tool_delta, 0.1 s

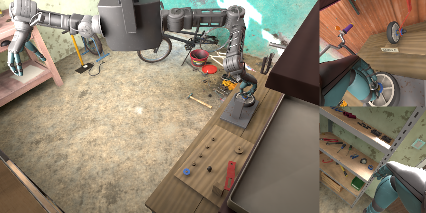R -561 479 757, 12 99 -8, -49 -1 -87, 96, tips 15 -12 123, 21 106 124, 4 106 125, -13 107 122. L 418 785 866, 0 100 -1, -98 0 -19, 23, tips 15 -28 124, 24 -66 126, 7 -66 125, -10 -40 66. Base. Camera 882, -4 70 71, 100 6 0

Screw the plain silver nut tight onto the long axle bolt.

R500500500 L500501501500499475501t500500500i499500500m500500500r500500500 B500500500
